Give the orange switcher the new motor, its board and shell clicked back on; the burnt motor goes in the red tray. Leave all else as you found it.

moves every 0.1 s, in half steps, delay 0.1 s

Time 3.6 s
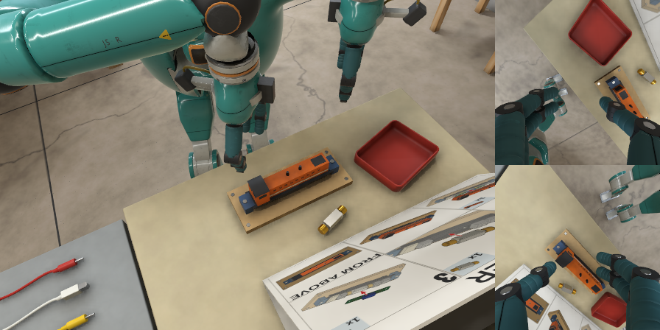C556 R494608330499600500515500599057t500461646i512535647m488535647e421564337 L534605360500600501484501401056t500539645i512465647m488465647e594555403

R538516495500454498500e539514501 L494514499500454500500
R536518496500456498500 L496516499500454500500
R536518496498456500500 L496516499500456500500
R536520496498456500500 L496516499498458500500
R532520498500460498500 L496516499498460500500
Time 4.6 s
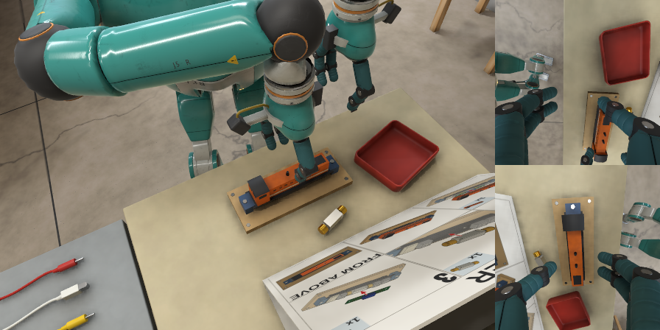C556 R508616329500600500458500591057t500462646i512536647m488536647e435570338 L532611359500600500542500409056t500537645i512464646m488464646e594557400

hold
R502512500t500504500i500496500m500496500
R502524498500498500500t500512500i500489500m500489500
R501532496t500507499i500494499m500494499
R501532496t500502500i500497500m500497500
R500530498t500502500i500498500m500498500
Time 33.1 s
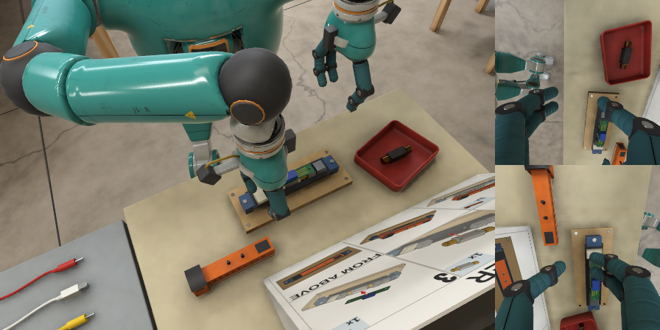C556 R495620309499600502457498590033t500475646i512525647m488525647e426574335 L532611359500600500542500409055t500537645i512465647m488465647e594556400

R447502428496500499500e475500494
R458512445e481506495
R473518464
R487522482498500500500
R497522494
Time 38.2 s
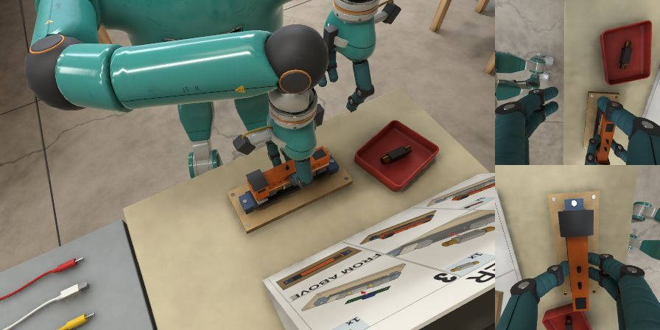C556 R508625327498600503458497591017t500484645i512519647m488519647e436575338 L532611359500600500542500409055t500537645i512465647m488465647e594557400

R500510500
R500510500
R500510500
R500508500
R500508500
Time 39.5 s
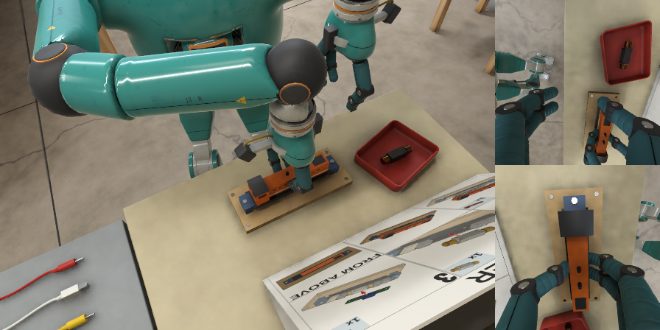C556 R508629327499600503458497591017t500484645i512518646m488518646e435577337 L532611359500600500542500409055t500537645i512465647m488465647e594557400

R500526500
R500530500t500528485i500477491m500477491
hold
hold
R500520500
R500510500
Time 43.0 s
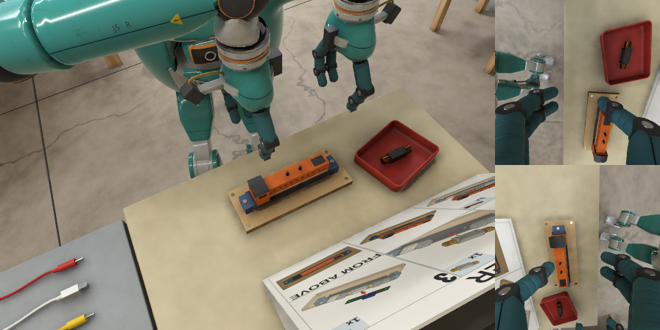C556 R495604333498600503458497591064t500459645i512540647m488540647e423561338 L532611359500600500542500409055t500537645i512465647m488465647e594557400

hold
hold
hold
hold
hold
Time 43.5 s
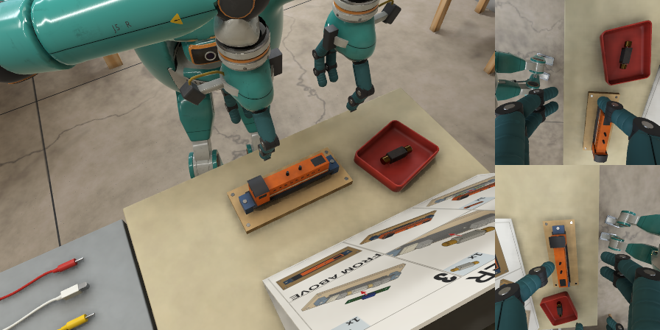C556 R495604333498600503458497591064t500459645i512540647m488540647e423561338 L532611359500600500542500409055t500537645i512465647m488465647e594557400

done
